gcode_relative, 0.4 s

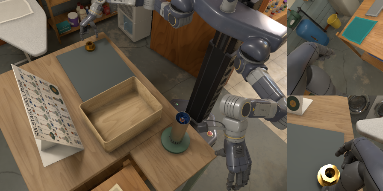R 400 -615 98, 16 41 -90, 93 -37 0, 50, tips 14 3 125, 15 91 126, 6 44 74, -10 40 66, -21 39 59. L 556 436 332, -1 0 -100, -50 -87 0, 96, tips 15 12 123, 21 -106 124, 4 -106 125, -13 -107 122, -28 -104 102. Base. Camera 965 438 1126, -42 -41 -81, -74 67 5

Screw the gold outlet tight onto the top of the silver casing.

T1 G91 G1 X-2.0 Y-7.4 Z-2.5
